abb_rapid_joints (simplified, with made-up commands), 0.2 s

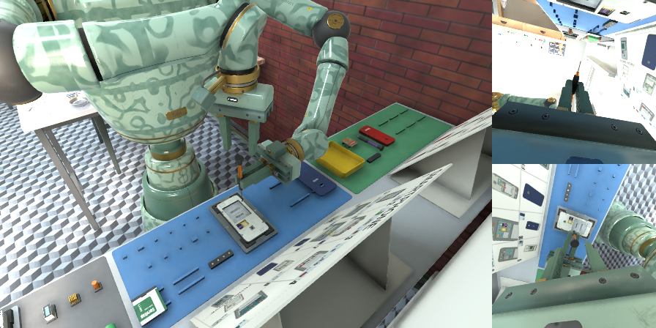R joints 92 11 -87 93 123 -113 -4, 440 5 230, 1 0 -100, -85 -53 0, 42. L joints 78 31 -124 83 23 56 11, 440 11 133, 2 -100 -5, 100 2 1, 9. Torso joints 370. Base. Camera 793 -236 542, -62 45 -64, 59 80 -1
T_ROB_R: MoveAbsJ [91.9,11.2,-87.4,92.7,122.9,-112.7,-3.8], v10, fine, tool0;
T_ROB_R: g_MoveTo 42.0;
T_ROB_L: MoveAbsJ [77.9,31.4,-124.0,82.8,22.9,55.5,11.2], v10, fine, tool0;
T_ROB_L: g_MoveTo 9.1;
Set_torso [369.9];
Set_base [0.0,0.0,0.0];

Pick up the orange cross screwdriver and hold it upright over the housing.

T_ROB_L: MoveAbsJ [77.9,31.5,-124.0,83.0,23.0,55.4,11.1], v10, fine, tool0;
T_ROB_L: g_MoveTo 0.0;
Set_base [0.2,0.0,0.0];
